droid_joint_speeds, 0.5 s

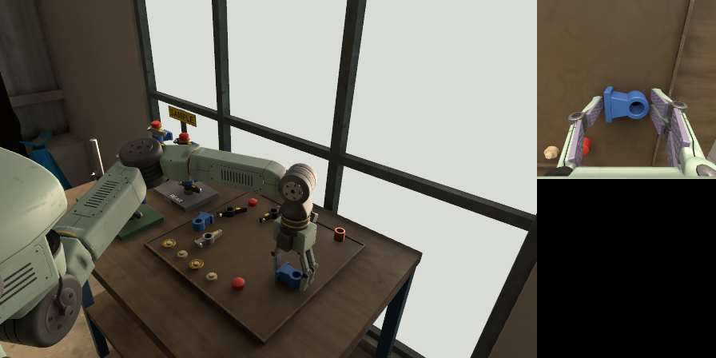R joints -13 104 87 102 76 90 -73, 612 -315 852, 0 0 -100, -28 -96 0, 74. Torso joints 582. Base. Camera 0 -486 1443, 82 32 -47, 37 -93 2

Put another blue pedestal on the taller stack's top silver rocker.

[0.00, 0.00, 0.00, 0.00, 0.00, 0.00, 0.00, 0.57, 0.000, 0.000, 0.000, 0.000]
